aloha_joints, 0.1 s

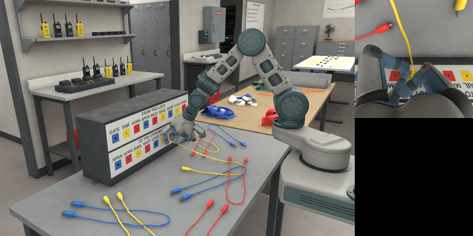R joints 29 -49 27 119 10 5 -29, 662 22 73, 51 0 -86, 61 71 36, 34, tips 0 -25 127, -23 0 99, 0 28 157, -29 0 157. Torso joints 585. Base. Camera -8 963 571, 54 -78 -31, -83 -56 -2
[0.510, -0.857, 0.469, 2.074, 0.176, 0.093, -0.498, 0.21, 0.000, -0.025, 0.127, -0.023, 0.000, 0.099, 0.000, 0.028, 0.157, -0.029, 0.000, 0.157, 0.585, 0.000, 0.000, 0.000]

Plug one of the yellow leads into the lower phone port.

[0.510, -0.857, 0.469, 2.074, 0.176, 0.094, -0.498, 0.13, 0.000, -0.025, 0.127, -0.023, 0.000, 0.098, 0.000, 0.011, 0.152, -0.013, 0.000, 0.153, 0.585, 0.000, 0.000, 0.000]
